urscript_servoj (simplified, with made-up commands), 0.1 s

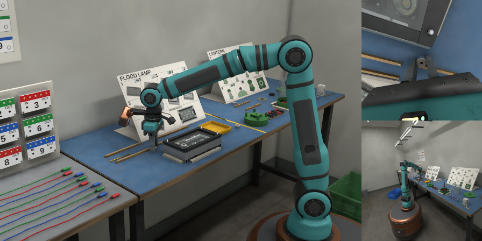R joints -33 8 106 -1 66 6, 605 350 14, 0 -1 -100, -46 89 -1, 24. Base. Camera -513 1446 730, 62 -70 -36, -75 -67 1
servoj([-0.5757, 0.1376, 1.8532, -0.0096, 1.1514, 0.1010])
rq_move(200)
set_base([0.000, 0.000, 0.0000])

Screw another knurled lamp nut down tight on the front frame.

servoj([-0.5773, 0.1286, 1.8372, -0.0004, 1.1729, 0.0920])
rq_move(255)
set_base([0.000, 0.000, -0.0002])
